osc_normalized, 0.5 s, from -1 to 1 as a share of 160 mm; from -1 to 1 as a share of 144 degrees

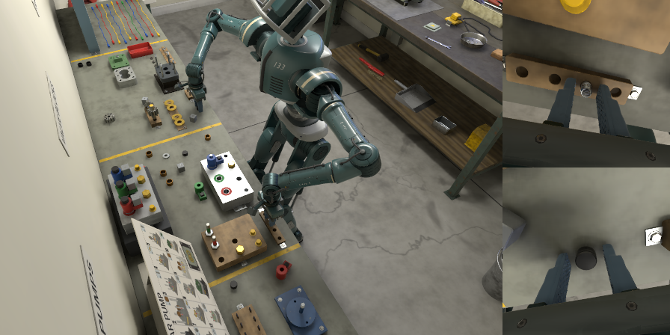R 328 -329 15, 0 0 -100, 0 -100 0, 40. L 332 412 31, -2 0 -100, 1 -100 0, 26. Base. Camera 729 1041 1160, -30 -59 -75, -90 44 1

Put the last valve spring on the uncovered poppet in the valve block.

[0.000, 0.000, 0.000, 0.000, 0.000, 0.000, 0.28, 0.001, -0.001, 0.003, 0.000, 0.000, 0.000, 0.99, 0.000, 0.000, 0.000]
